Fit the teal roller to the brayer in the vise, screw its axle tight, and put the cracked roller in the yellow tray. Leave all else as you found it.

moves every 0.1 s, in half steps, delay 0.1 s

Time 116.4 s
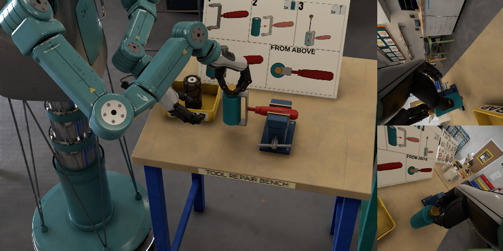C544 R518769564501600500599499512014t511531624i523563626m506557623e448739507 L492781558573565521472500596066t515494624i521413626m504412626e455746643

R498500511502498501500t501501500i500499500
Rt500499500i500501500m500501500
Rt501499500i500502500m500502501
R498492508t501499500i500502500m500502501
R497472505t502498500i500503500m500503500
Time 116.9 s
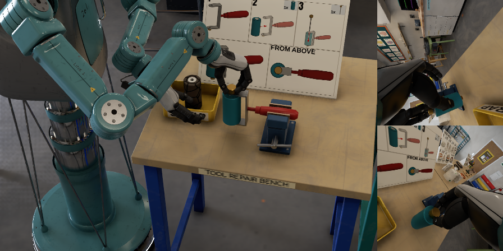C544 R518768565501600500599499512019t510528624i523565626m506560624e448738508 L492781558573565521472500596066t515494624i521413626m504412626e455746644

R498446503t503494500i500507500m500510500
R499424502t504489500i500510499m500515500
R500418500t503492500m500513501
R500428500t502496500
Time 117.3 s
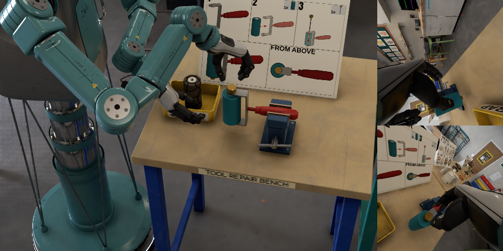C544 R518754566501600501599499512039t513519624i523574625m506573625e452733508 L492781558573565521472500596066t515494624i521413626m504412626e455746644

R500450500e519472500
R500476500t501500500
hold
R501500498
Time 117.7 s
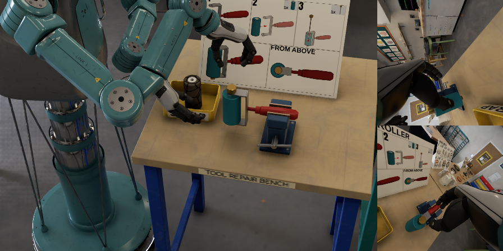C544 R518748566501600500599499512042t515518624i523576625m506575625e455730508 L492781558573565521472500596066t515494624i521413626m504412626e455746644

hold
R500500500
hold
hold
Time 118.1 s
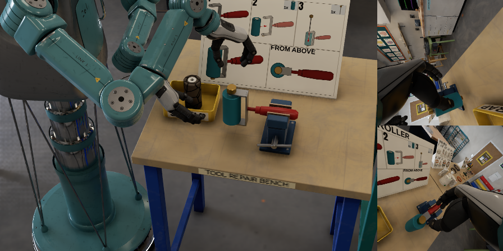C544 R518747566501600500599499512042t515518624i523576625m506575625e455730508 L492781558573565521472500596066t515494624i521413626m504412626e455746644

hold
hold
hold
hold
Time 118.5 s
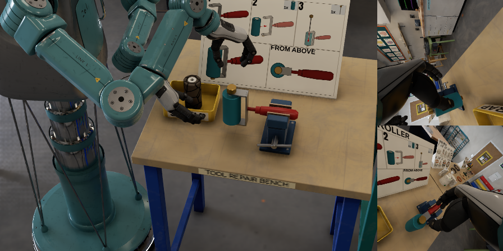C544 R518748566501600500599499512042t515518624i523576625m506575625e455730508 L492781558573565521472500596066t515494624i521413626m504412626e455746644

done
